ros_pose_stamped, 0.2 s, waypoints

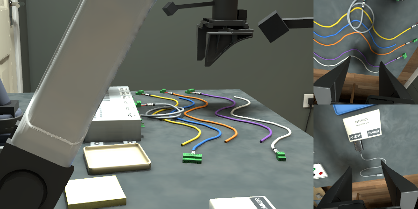R 400 -298 927, -4 -2 -100, 1 100 -2, 75. L 399 298 927, 0 2 -100, 1 100 2, 75. Camera 143 -694 1073, 14 96 -25, 99 -14 1
right_pose: {position: {x: 0.3996, y: -0.2980, z: 0.9266}, orientation: {x: -0.003, y: -1.000, z: 0.008, w: 0.021}}
right_gripper: {position: 0.0750}
left_pose: {position: {x: 0.3988, y: 0.2979, z: 0.9270}, orientation: {x: -0.005, y: -1.000, z: -0.012, w: 0.000}}
left_gripper: {position: 0.0750}

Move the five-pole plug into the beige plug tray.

left_gripper: {position: 0.0710}
